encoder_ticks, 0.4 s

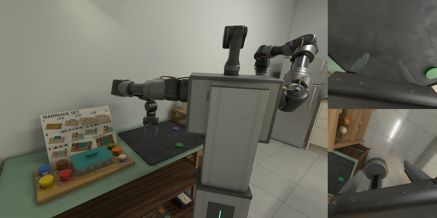R joints 133 25 -129 88 -75 39 145, 561 -279 1179, 0 0 -100, 0 -100 0, 110. L joints 74 74 -96 119 -73 -14 -41, 355 462 854, 0 0 -100, 10 -100 0, 71. Torso joints 764. Base. Camera -736 129 1402, 93 20 -30, 22 -98 3
3562,2333,585,3049,1200,2489,3696,110,2895,2893,952,3402,1215,1892,1576,71,764,0,0,2048

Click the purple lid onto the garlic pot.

3563,2333,584,3048,1199,2490,3695,110,2948,2703,920,3246,1208,1930,1619,71,763,0,0,2048
